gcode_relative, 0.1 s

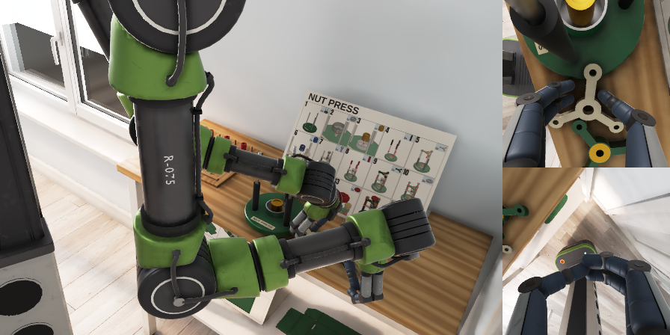R 422 -256 119, 0 0 -100, -28 -96 0, 0, tips 0 -4 128, 12 3 130, -12 5 130. L 524 7 25, -3 29 -96, 100 5 -1, 34, tips 0 26 146, 12 -25 147, -12 -25 147. Base. Camera -88 -629 770, 47 70 -55, 85 -52 7

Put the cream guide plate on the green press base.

G4 P0
